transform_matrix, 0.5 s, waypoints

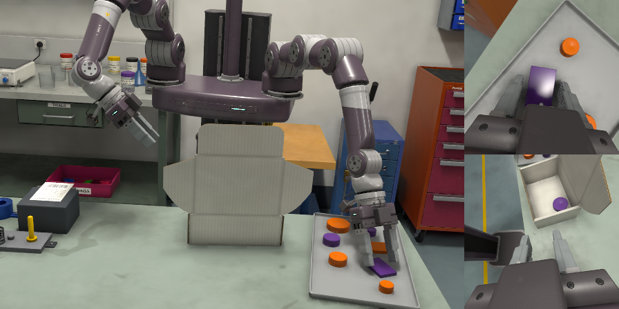R 472 -91 221, -10 69 -71, 99 13 -1, 36. L 564 493 30, 43 27 -86, 53 -85 0, 57. Base. Camera 1712 343 657, -93 -17 -34, -20 98 5
right matrix: -0.084 0.992 -0.098 0.472 0.709 0.129 0.693 -0.091 0.700 -0.011 -0.714 0.221; gripper: 0.036
left matrix: 0.730 0.533 0.427 0.564 0.459 -0.846 0.271 0.493 0.506 -0.001 -0.863 0.030; gripper: 0.057
base: 0.000 0.000 0.000

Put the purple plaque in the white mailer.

right matrix: -0.084 0.992 -0.098 0.472 0.708 0.129 0.694 -0.091 0.701 -0.011 -0.713 0.221
left matrix: 0.729 0.534 0.429 0.564 0.459 -0.846 0.273 0.493 0.509 -0.002 -0.861 0.021
